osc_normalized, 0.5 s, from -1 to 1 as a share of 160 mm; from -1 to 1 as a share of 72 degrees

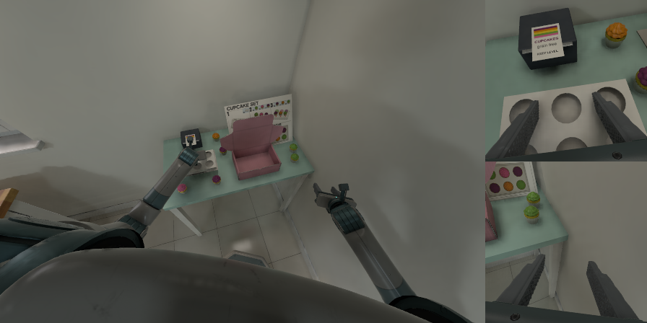R 531 -292 137, 76 -4 -64, -6 -100 0, 69. L 632 393 70, 57 27 -78, 43 -90 0, 85. Base. Head 11 54. Camera 126 15 825, 57 12 -82, 20 -98 0

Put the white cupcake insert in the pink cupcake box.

[0.000, 0.000, 0.000, 0.000, 0.000, 0.000, -0.08, -0.179, -0.565, 0.354, 0.001, -0.004, -0.076, -0.19, 0.000, 0.000, 0.000, 0.000, 0.000]
